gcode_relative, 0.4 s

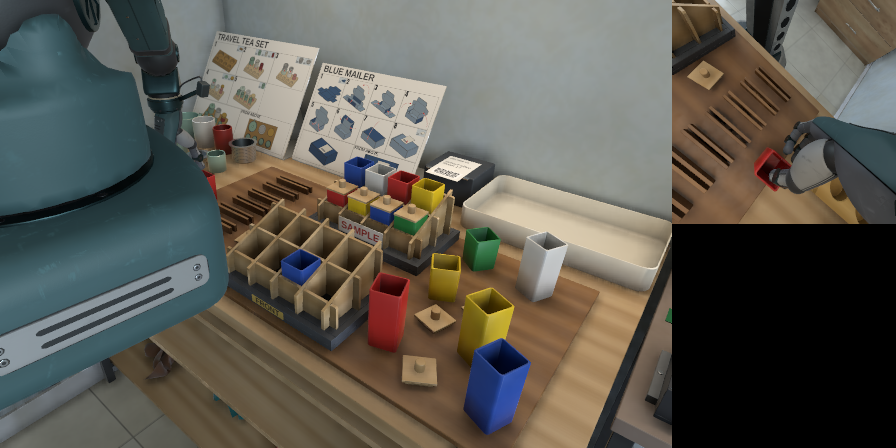R 409 548 91, 60 8 -80, -79 -11 -60, 15, tips 15 38 124, 24 66 100, 3 69 106. Base. Camera 19 -326 498, 57 64 -51, 75 -67 0

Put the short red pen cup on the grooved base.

G91 G1 X2.9 Y0.2 Z-26.6 A0.0 B0.0 C0.0 S15.5
